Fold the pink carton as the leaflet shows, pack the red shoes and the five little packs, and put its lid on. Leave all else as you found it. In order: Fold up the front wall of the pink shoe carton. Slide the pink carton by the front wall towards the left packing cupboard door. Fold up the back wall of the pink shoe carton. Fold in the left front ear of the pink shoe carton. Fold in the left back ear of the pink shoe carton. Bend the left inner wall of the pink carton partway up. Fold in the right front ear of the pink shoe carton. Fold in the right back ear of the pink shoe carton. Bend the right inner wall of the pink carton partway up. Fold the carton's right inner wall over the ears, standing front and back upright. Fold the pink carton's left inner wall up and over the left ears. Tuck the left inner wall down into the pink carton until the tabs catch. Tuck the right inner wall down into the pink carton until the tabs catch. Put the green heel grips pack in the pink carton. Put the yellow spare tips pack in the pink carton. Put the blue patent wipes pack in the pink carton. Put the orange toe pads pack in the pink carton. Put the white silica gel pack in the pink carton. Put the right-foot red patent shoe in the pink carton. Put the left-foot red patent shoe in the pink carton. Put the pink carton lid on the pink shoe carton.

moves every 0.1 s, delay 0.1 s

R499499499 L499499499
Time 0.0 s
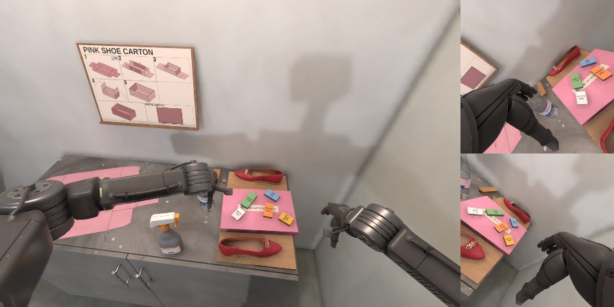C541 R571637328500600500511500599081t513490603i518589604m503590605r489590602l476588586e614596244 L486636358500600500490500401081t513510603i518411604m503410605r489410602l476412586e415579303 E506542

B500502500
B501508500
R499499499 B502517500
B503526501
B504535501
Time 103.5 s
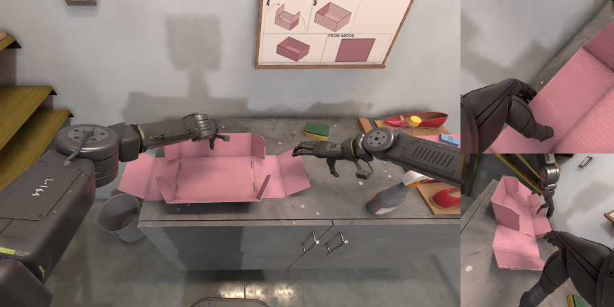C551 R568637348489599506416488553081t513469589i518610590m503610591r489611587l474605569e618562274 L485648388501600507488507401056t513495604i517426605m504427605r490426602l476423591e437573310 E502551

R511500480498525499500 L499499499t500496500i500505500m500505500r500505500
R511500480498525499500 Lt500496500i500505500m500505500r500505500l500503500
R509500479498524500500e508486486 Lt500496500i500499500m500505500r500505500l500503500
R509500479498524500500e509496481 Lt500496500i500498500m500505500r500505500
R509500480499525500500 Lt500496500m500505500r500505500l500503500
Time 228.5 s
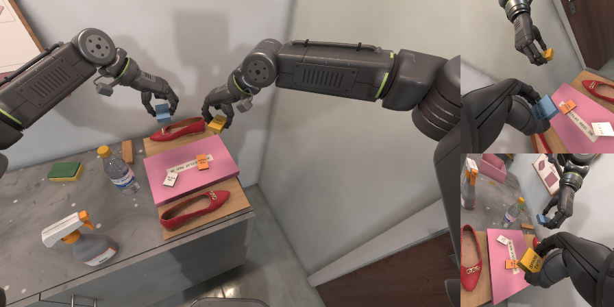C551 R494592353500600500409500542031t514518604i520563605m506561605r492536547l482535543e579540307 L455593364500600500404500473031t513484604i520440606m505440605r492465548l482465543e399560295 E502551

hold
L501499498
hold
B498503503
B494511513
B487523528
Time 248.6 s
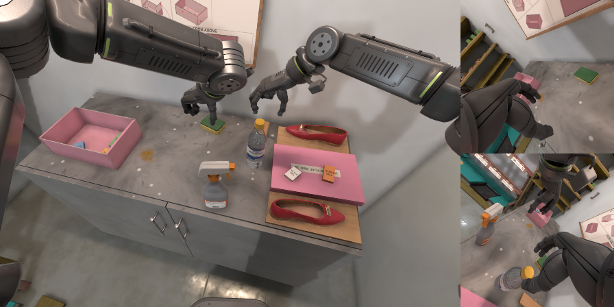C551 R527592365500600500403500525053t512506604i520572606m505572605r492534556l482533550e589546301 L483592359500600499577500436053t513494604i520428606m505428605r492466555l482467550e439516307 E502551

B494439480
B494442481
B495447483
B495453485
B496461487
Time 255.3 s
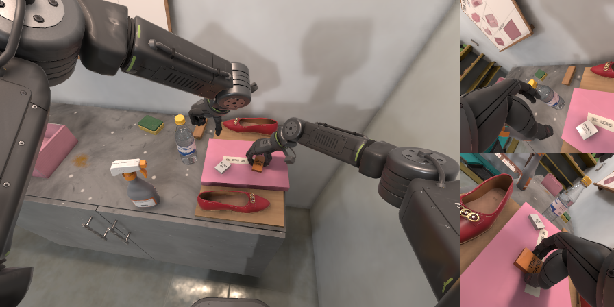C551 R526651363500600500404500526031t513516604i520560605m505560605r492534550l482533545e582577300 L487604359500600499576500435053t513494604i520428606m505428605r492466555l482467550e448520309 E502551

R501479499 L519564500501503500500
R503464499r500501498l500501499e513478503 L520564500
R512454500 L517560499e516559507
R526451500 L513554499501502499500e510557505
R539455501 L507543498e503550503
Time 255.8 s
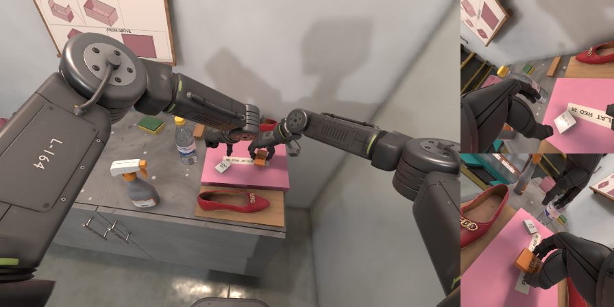C551 R528641363500600501404500526031t513516604i520560605m506560606r492535548l482534544e586572300 L494628360499600499574500433053t513494605i520428606m505428605r492466555l482467550e457538314 E502551

R547461501r499501499l500501499 L503531498e500537501
R545469501 L500520498e498525500
R536476501
R523485501
R512491500
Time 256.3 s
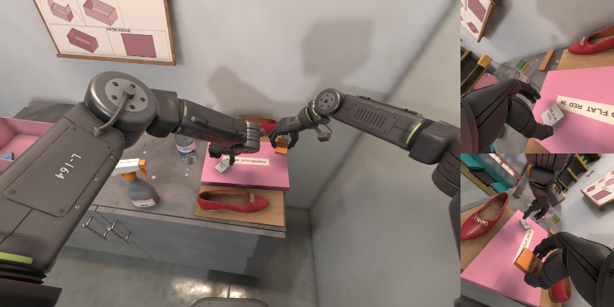C551 R544627364500600501404500527031t513516604i520560605m506560606r491536547l482535543e597564296 L496639360500600500573500432053t513494604i520428606m505428605r492466555l482467550e457552314 E502551

hold
hold
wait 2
L499505499
L499511500
L500522500e503525497
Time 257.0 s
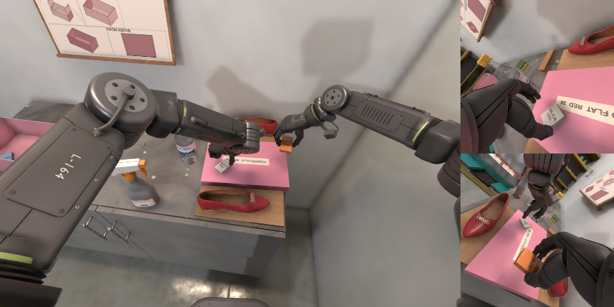C551 R547626365500600500404500526031t513516604i520560605m506560606r491536547l482535543e598563295 L495639360500600500573500432053t513494604i520428606m505428605r492466555l482467550e457552314 E502551

L500529499e504533496
L499530499e503533495
L499525498e503528495
L499516498
hold
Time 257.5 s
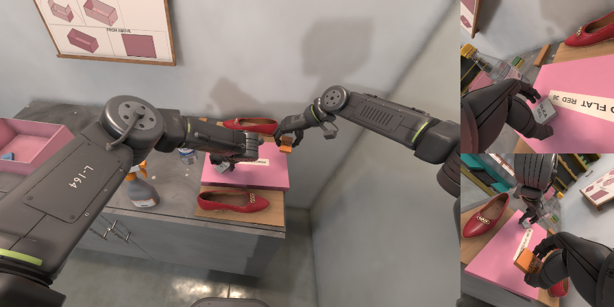C551 R546626364500600500404500526031t513516604i520560605m506560606r491536547l482535543e598563295 L496649360500600500573500432053t513494605i520428606m505428605r492466555l482467550e458562313 E502551

hold
hold
hold
hold
R497495499500501500500t502512498m499494498 Lt500495500i500504500m500505500
R494489498500502500500
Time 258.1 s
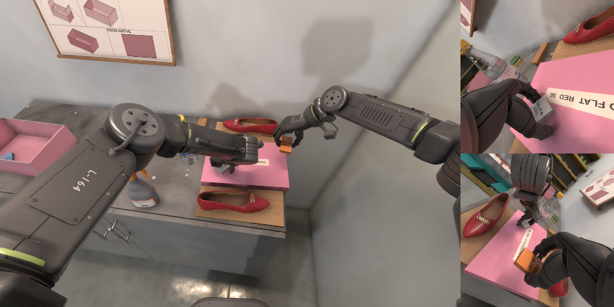C551 R546626364500600500404500526031t513516604i520560605m506560606r491536547l482535543e598563295 L496651360500600500573500432053t513494605i520428606m505428605r492466555l482467550e458565313 E502551

R488478497500503500500 Lt500495500i500504500m500505500
R483468496500505500500 Lt500495500i500505500m500505500
R477455495500506500500 Li500505500m500505500
R472445494500508500500e500470505 Lt500496500i500505500m500505500
R469439493500509500500e498464506 Lt500496500i500506500m500505500
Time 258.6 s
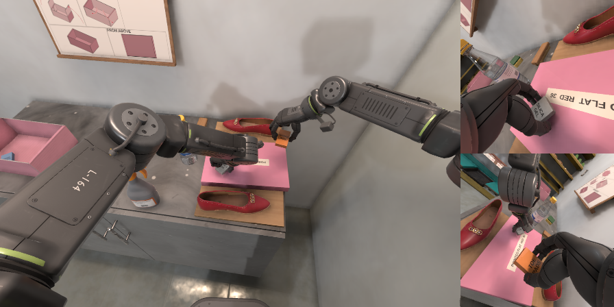C551 R541616364500600500405500532031t514516604i520560606m505559605r491536547l482535543e599559295 L496651360500600500573500432038t513486605i520435606m505436605r492466555l482467550e458564312 E502551

R467437493500509500500 L499498499t500496500i500506500m500505500
R469442493500508500500 L499493499t500496500i500506500m500505500
R473449494500507500500 L499484499t500499500i500502500m500501500
R480461495500506500500 L498468500t500494499i500503499m500502499
R486472496 L497454500500501500500t501489498i499504499m500504499r500500498l500500498
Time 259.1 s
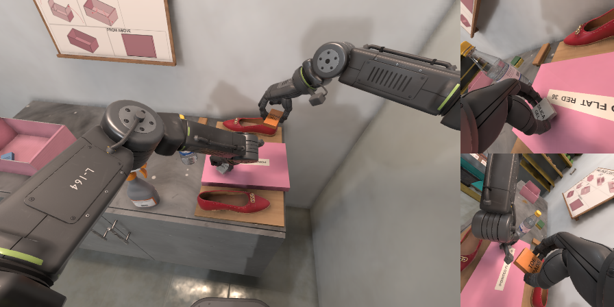C551 R530594362500600500409500542031t514516604i520560606m505559605r491536547l482535543e599546296 L496649360500600500573500432033t513485605i520440606m505440606r492466555l482467550e458563313 E502551

R491484497 L497452499500507500500t501486497i499506498m500505498
R495492498 L497459499500514500500r500500497l501500498e480467504
L496469499500520500500t501487498i500508499m500507498l501500498e480472503
R499498499 L496477499500523500500r500500498e479476501
L496480499500524500500r500500498l500500498e479478500
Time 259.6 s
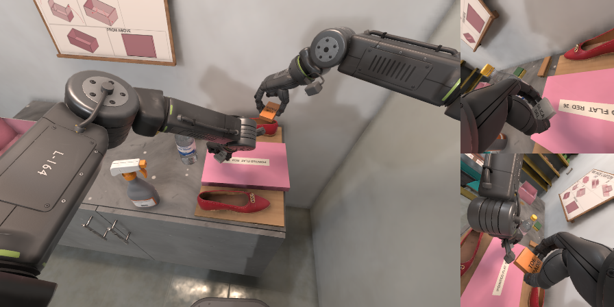C551 R527589362500600500410500544031t514516604i520560606m505559605r491536547l482535543e598542297 L495633360500600500563500422030t513483604i520440606m505441605r492466552l483467547e451551315 E502551

L496480499500524500500
Rt500512498 L495479499500524500500r499500498l500500498
L495479499500524500500
L495479499500524500500i499506498r500500498l500499498
L495479499500524500500
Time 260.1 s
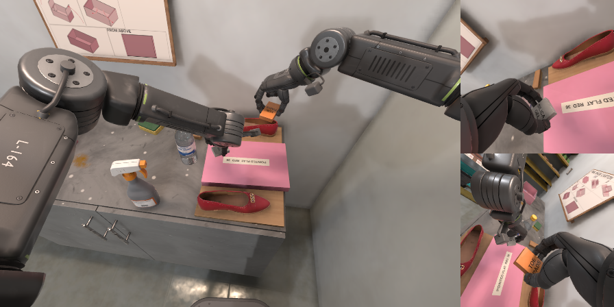C551 R528589362500600500410500544031t513516604i520560606m505559605r491536547l482535543e598542297 L493626360500600500535500406030t513484605i520441606m506441605r492466550l482467545e442543314 E502551

L495479499500524500500e477481494
L496478499500524500500t501486497r500499499l500499499
L496478500500524500500
L496478499500524500500
L495479499500524500500
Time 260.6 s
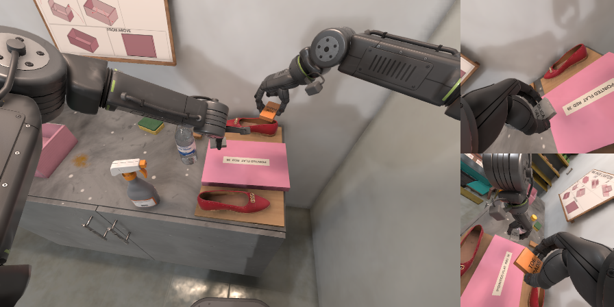C551 R528589362500600500410500544031t513516604i520560606m505559605r491536547l482535543e598542297 L492618361500600500504500400030t513483605i520441605m506441605r492465548l482465543e433536312 E502551

L495479499500524499500t501487497r499499499
L495479499500524499500e474495491
L495478500500524500500e476496491
L496479500500524500500e479494491
L496479500500524500500
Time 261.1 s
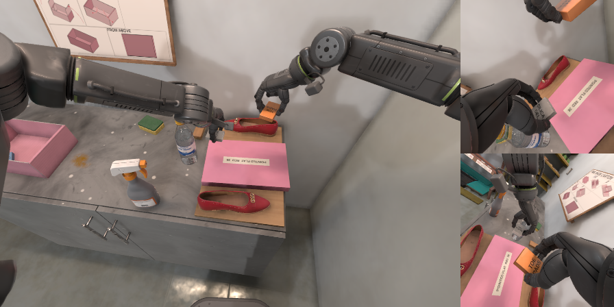C551 R528589362500600500410500544031t513516604i520560606m505559605r491536547l482535543e598542297 L491610361500600500472500404030t513483604i520441605m506441605r491464547l482465543e423532309 E502551

L496479499500524500500
L496478499500524500500
L495478499500524500500
L496478500500524499500
L496479500500524499500
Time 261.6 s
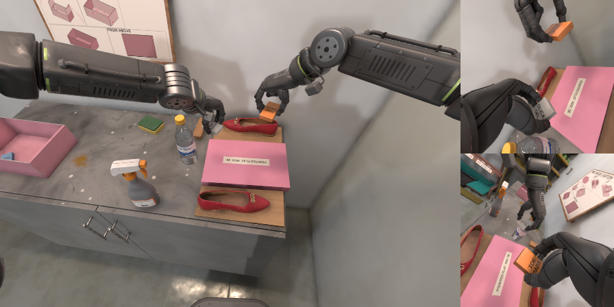C551 R528589362500600500410500544031t513516604i520560606m505559605r491536547l482535543e598542297 L489602361499600500443499418030t513483604i520441605m506441605r491464547l482465543e418528305 E502551

L496479500500524499500
L496480499500523500500
L497481499501521500500
L497485498501516500500
L498490498500512500500e497506500
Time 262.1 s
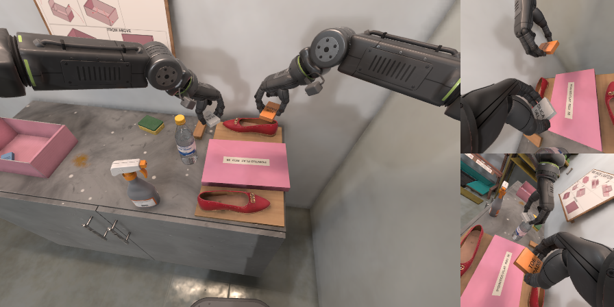C551 R528589362500600500410500544031t513516604i520560606m505559605r491536547l482535543e598542297 L488595361500600500421500438030t513483604i520441605m506441605r491464547l482465543e413529303 E502551

L499494499
hold
hold
hold
hold
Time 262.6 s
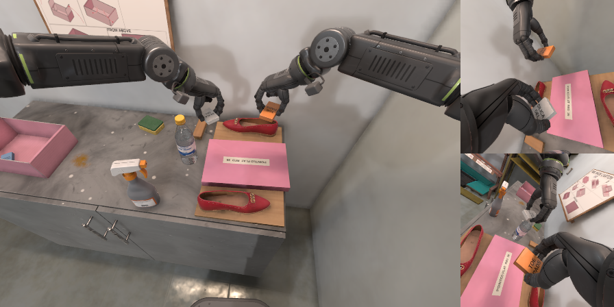C551 R528589362500600500410500544031t513516604i520560606m505559605r491536547l482535543e598542297 L487593361500600500417500445030t513483604i520441605m506441605r491464547l482465543e412530303 E502551

hold
B500502500
B498509501
L499499498t502487498 B496518502
B494528503
B492538504
Rt499512498i499494499 B490546505
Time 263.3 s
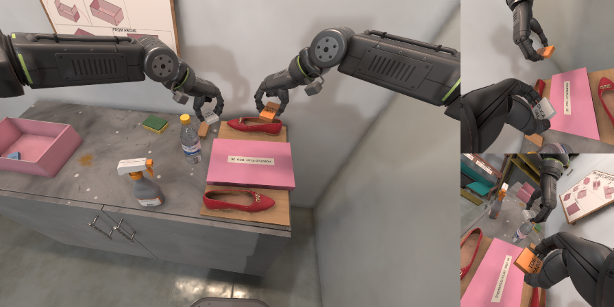C551 R527589361500600500410500544031t513516604i520560606m505559605r491536547l482535543e596542297 L487593361499600500417499445030t514484605i520441605m506441605r491464547l482465543e410530303 E502551

B489553506
B488558507
B486563507
B485566507
B485567507
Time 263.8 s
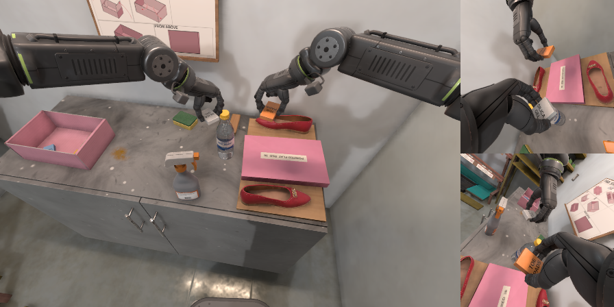C551 R527589361500600500410500544031t512516604i520560606m505559605r491536547l482535543e598542297 L487593361500600500417499445030t514484605i520441605m506441605r491464547l482465543e411530303 E502551

Rt502513498 B486566508
B486565508
B487562507
B488557506
B489551506
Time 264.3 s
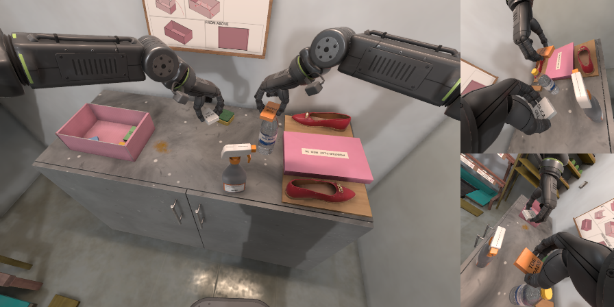C551 R528589362500600500410500544031t512516604i520560606m505559605r491536547l482535543e599542297 L488593361500600500417500445030t514484605i520441605m506441605r491464547l482465543e412530303 E502551

B490544505
B492535504
B495526503
B497517502
hold
